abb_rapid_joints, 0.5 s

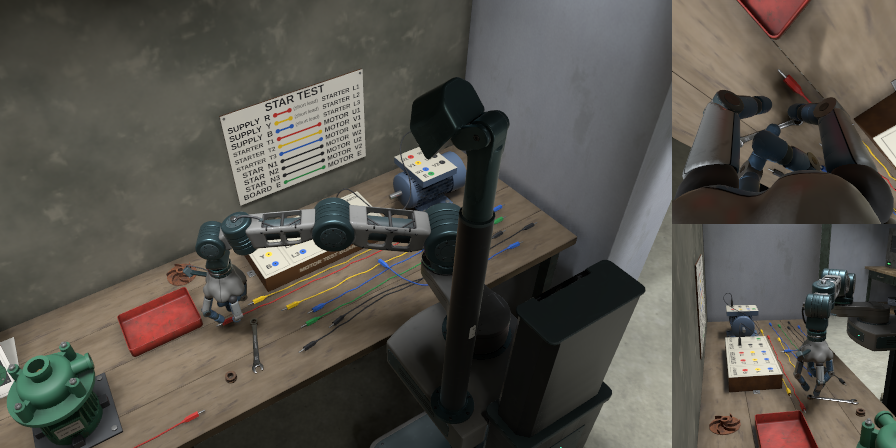R joints 9 -70 71 32 0 77 151, 487 453 833, 0 0 -100, 1 -100 0, 0, tips 0 -35 158, 20 0 158, 0 -23 99, -20 0 158. Torso joints 563. Base. Camera -532 624 2006, 67 -32 -67, -49 -87 -7
MoveAbsJ [8.8,-69.9,71.3,31.8,-0.4,77.1,151.0], vmax, fine, tool0;
g_MoveTo 0.0;
Set_thumb [0.0,-34.9,157.9];
Set_index [20.4,0.0,157.6];
Set_middle [0.0,-23.4,98.5];
Set_ring [-20.4,0.0,157.7];
Set_torso [562.8];
Set_base [0.0,0.0,0.0];

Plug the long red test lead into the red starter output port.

MoveAbsJ [7.9,-67.1,73.1,31.2,-2.9,74.3,151.0], vmax, fine, tool0;
Set_thumb [0.0,-34.1,157.8];
Set_index [20.4,0.0,157.7];
Set_middle [0.0,-23.4,98.9];
Set_ring [-19.5,0.0,157.2];
